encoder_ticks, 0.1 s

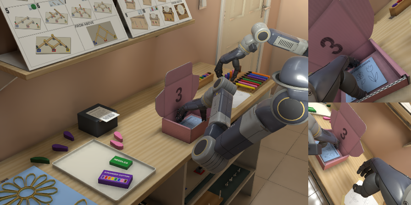R joints 68 79 -74 112 74 -73 17, 472 -228 162, 0 0 -100, 91 41 0, 32, tips 15 24 124, 21 70 125, 4 70 125, -12 70 122, -27 73 110. L joints 10 43 -68 95 5 -89 60, 504 -17 22, 8 0 -100, -100 1 -8, 95, tips 15 8 124, 22 -103 125, 4 -101 126, -12 -104 122, -27 -97 106. Torso joints 536. Base. Camera -114 1087 727, 54 -72 -44, -80 -60 2
2822,2943,1205,3317,2895,1214,2238,32,15,24,124,21,70,125,4,70,125,-12,70,122,-27,73,110,2164,2540,1272,3124,2100,1038,2735,95,15,8,124,22,-103,125,4,-101,126,-12,-104,122,-27,-97,106,536,0,0,2048

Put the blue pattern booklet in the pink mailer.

2822,2943,1205,3317,2895,1214,2238,32,16,24,124,21,71,125,4,70,125,-12,70,122,-27,73,110,2158,2550,1282,3132,2108,1024,2731,96,15,17,121,22,-103,125,4,-110,124,-12,-104,122,-28,-99,105,536,0,0,2048
